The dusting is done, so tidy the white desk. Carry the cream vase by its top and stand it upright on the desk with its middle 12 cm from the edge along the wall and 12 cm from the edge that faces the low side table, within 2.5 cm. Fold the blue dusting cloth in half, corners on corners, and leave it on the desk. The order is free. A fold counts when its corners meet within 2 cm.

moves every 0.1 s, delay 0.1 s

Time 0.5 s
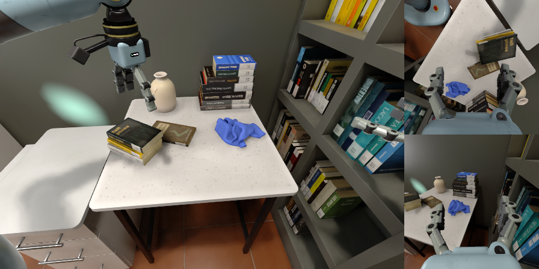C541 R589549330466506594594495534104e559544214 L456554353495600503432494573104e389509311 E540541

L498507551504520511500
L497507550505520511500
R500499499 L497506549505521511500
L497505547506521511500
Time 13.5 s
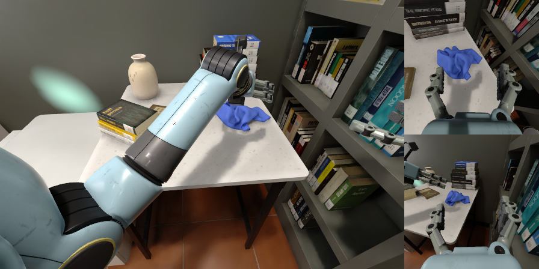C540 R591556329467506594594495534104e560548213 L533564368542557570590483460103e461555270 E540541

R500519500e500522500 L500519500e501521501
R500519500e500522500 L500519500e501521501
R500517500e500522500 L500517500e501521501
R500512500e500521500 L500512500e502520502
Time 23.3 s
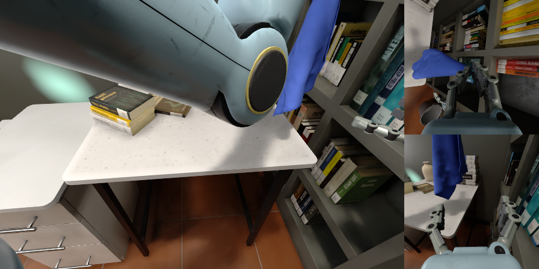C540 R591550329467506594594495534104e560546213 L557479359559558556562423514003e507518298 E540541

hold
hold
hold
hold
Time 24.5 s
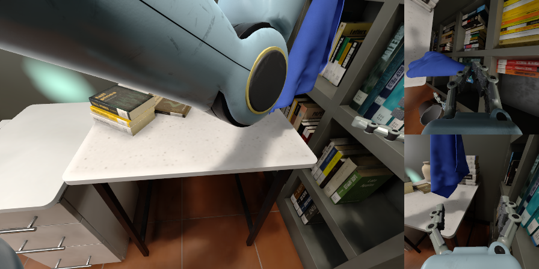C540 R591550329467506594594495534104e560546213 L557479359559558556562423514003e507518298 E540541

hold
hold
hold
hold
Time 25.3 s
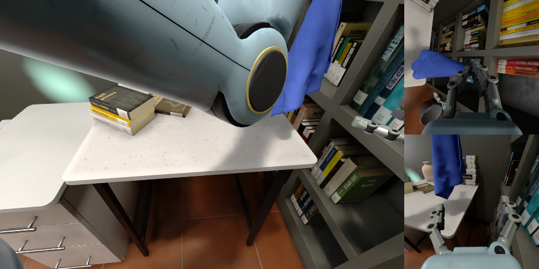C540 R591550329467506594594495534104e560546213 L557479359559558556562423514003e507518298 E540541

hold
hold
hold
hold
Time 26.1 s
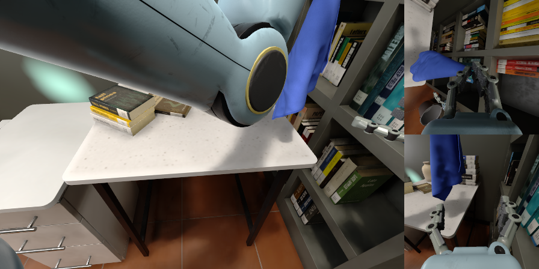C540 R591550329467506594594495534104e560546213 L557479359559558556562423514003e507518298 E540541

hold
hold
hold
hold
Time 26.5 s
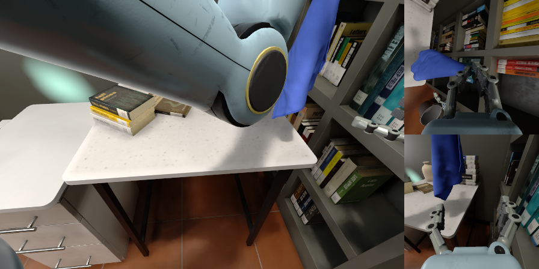C540 R591550329467506594594495534104e560546213 L557479359559558556562423514003e507518298 E540541

hold
hold
hold
hold
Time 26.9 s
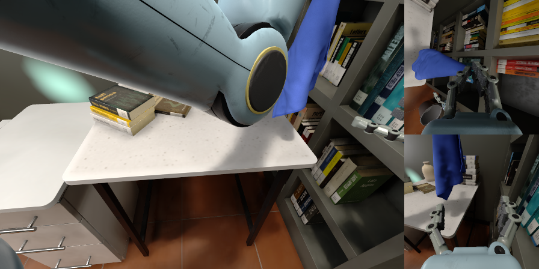C540 R591550329467506594594495534104e560546213 L557479359559558556562423514003e507518298 E540541

hold
hold
hold
hold
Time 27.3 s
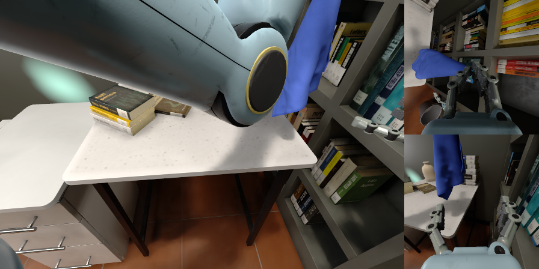C540 R591550329467506594594495534104e560546213 L557479359559558556562423514003e507518298 E540541

hold
hold
hold
hold
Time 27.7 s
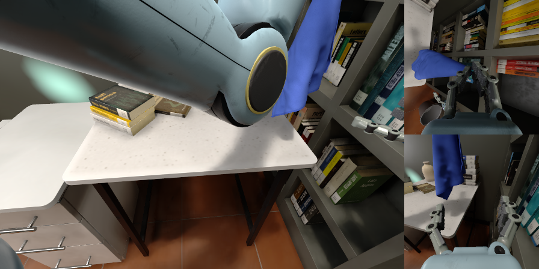C540 R591550329467506594594495534104e560546213 L557479359559558556562423514003e507518298 E540541

hold
hold
hold
hold
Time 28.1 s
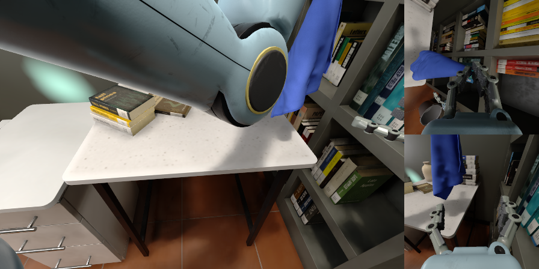C540 R591550329467506594594495534104e560546213 L557479359559558556562423514003e507518298 E540541

hold
hold
hold
hold
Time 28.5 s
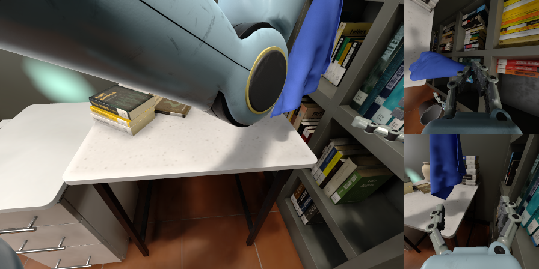C540 R591550329467506594594495534104e560546213 L557479359559558556562423514003e507518298 E540541

hold
hold
hold
hold
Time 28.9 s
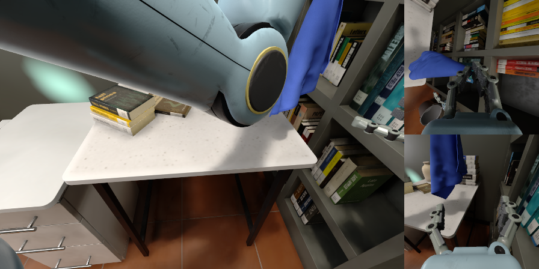C540 R591550329467506594594495534104e560546213 L557479359559558556562423514003e507518298 E540541

hold
hold
hold
hold
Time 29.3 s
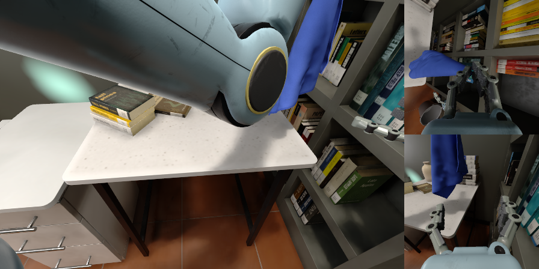C540 R591550329467506594594495534104e560546213 L557479359559558556562423514003e507518298 E540541

hold
hold
hold
hold
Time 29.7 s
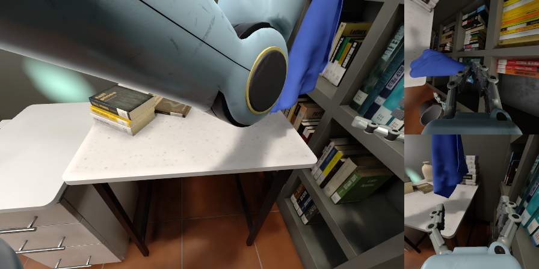C540 R591550329467506594594495534104e560546213 L557479359559558556562423514003e507518298 E540541

hold
hold
hold
hold
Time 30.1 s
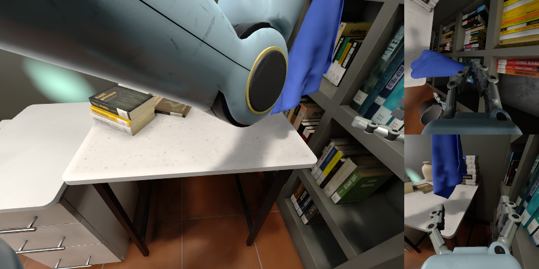C540 R591550329467506594594495534104e560546213 L557479359559558556562423514003e507518298 E540541

hold
hold
hold
hold
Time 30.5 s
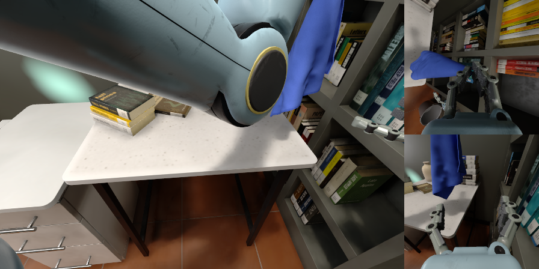C540 R591550329467506594594495534104e560546213 L557479359559558556562423514003e507518298 E540541

hold
hold
hold
hold
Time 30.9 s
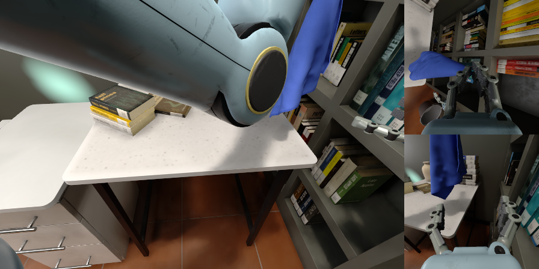C540 R591550329467506594594495534104e560546213 L557479359559558556562423514003e507518298 E540541

hold
hold
hold
hold
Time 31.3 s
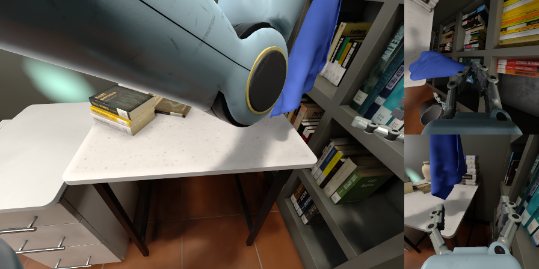C540 R591550329467506594594495534104e560546213 L557479359559558556562423514003e507518298 E540541

hold
hold
hold
hold
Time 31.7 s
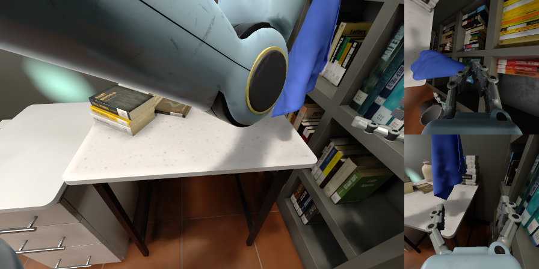C540 R591550329467506594594495534104e560546213 L557479359559558556562423514003e507518298 E540541

hold
hold
hold
hold
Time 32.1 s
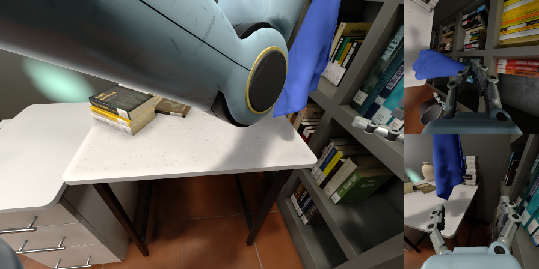C540 R591550329467506594594495534104e560546213 L557479359559558556562423514003e507518298 E540541

hold
hold
R494492510499497500483
R488485520498494501466
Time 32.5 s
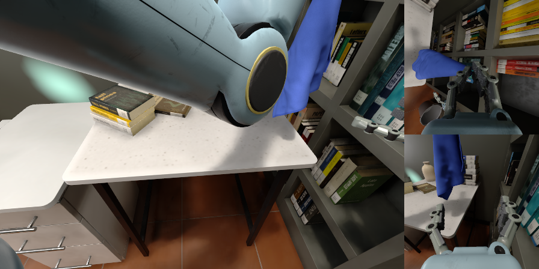C540 R591550329467506594594495534104e560546213 L557479359559558556562423514003e507518298 E540541

R485482524498493502500
R485482523498493501461
R486481523498493501500
R486482523498493501472
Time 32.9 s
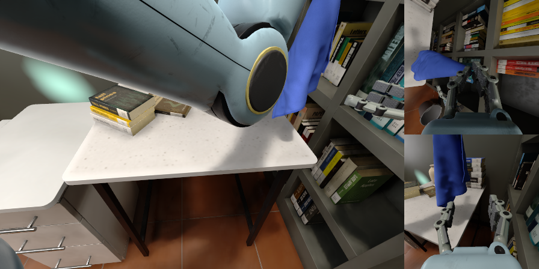C540 R585543338457508590590498543064e561541223 L557479359559558556562423514003e507517297 E540541

R486483523498493501500
R487483522498493501500
R492489513
R497496504500499500500
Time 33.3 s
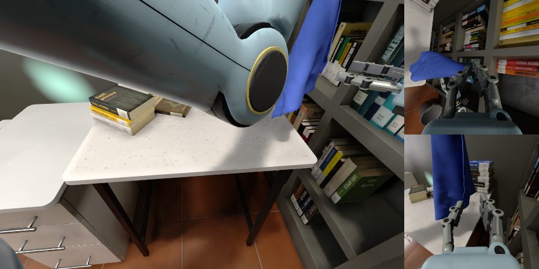C540 R579536349448510585585500553036e564533234 L557479359559558556562423514003e507518297 E540541

hold
hold
hold
hold
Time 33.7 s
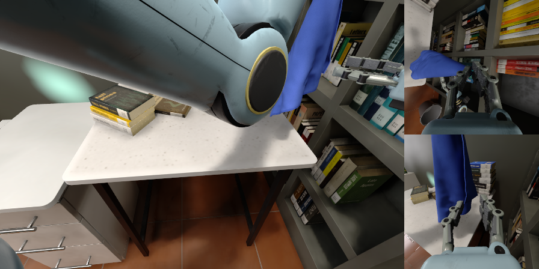C540 R579535350447510584585500553036e564532236 L557479359559558556562423514003e507518298 E540541

R500499499
hold
hold
hold
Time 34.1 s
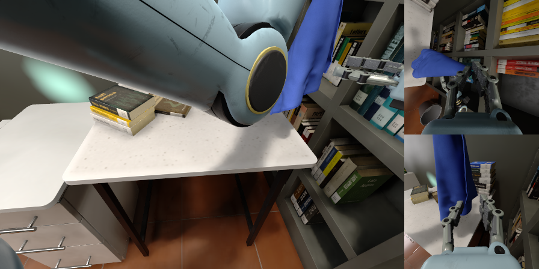C540 R579535350447510584585500553036e564532235 L557479359559558556562423514003e507518298 E540541

hold
hold
hold
hold
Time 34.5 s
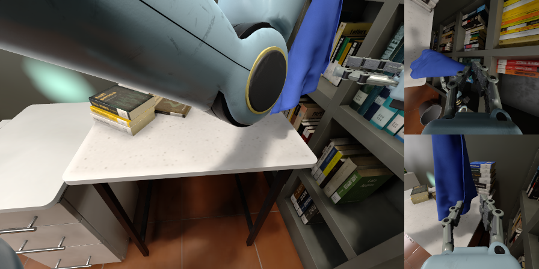C540 R579535350447510584585500553036e564532235 L557479359559558556562423514003e507518298 E540541

hold
hold
hold
hold
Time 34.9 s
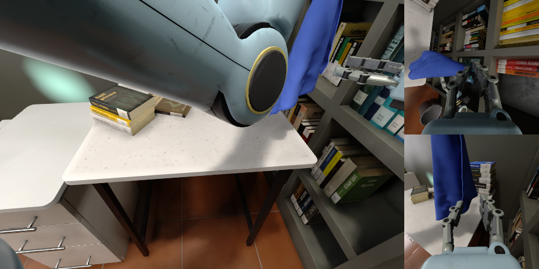C540 R579535350447510584585500553036e564532235 L557479359559558556562423514003e507518298 E540541

hold
hold
hold
hold
hold
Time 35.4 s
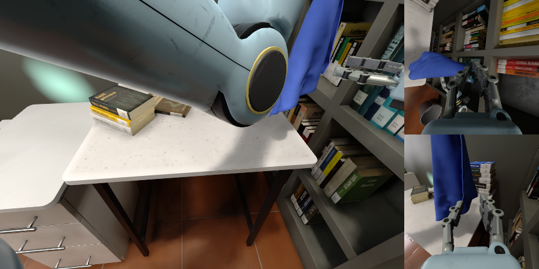C540 R579535350447510584585500553036e564532235 L557479359559558556562423514003e507518298 E540541

hold
hold
hold
hold
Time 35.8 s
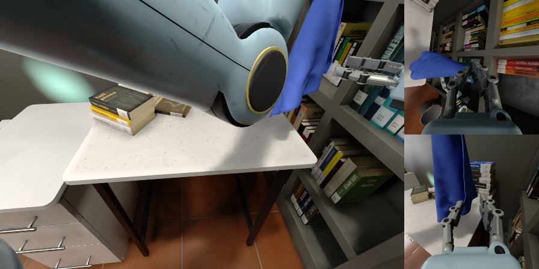C540 R579535350447510584585500553036e564532235 L557479359559558556562423514003e507518298 E540541

hold
hold
hold
hold
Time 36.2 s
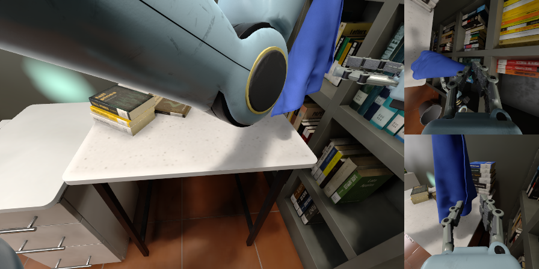C540 R579535350447510584585500553036e564532235 L557479359559558556562423514003e507518298 E540541

hold
hold
hold
hold
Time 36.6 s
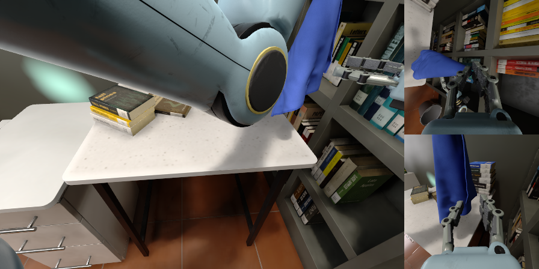C540 R579535350447510584585500553036e564532235 L557479359559558556562423514003e507518298 E540541

hold
hold
hold
hold
